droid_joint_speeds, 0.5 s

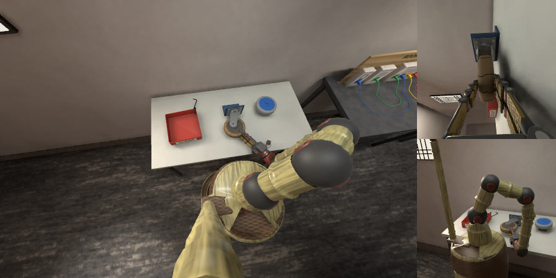R joints 56 26 79 84 -98 -88 -99, 392 -43 876, 74 67 -1, -1 0 -100, 39. Torso joints 261. Camera 32 187 1727, 36 -1 -93, -3 -100 0

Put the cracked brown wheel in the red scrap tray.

[0.56, 0.02, -0.08, -0.04, -0.56, 0.05, 0.11, 0.99, 0.000]
